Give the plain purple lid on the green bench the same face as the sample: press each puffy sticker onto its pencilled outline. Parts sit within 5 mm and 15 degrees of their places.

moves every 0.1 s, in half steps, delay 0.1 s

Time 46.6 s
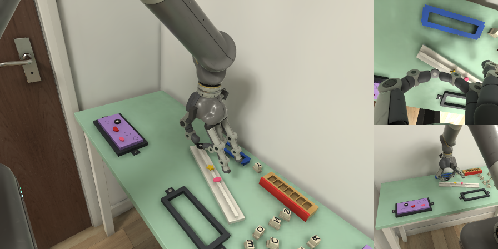C534 R515607390500600500574500433016t500478658i530611667m500517661r470611667e451480345

R400482538
R391492542498498500500
R389498542
R389500544
R391502542
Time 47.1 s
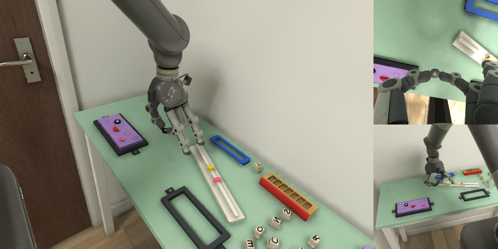C534 R486603401500600500575500434016t500478658i530611667m500517661r470611667e435474343

R394502539
R408504533
R427506528
R447508522
R462508515
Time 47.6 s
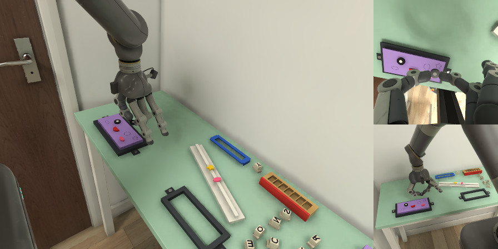C534 R461605410500600500575499434016t500478658i530611667m500517661r470611667e424473344

R475506510
R485504506
R492502503
R496502501
hold
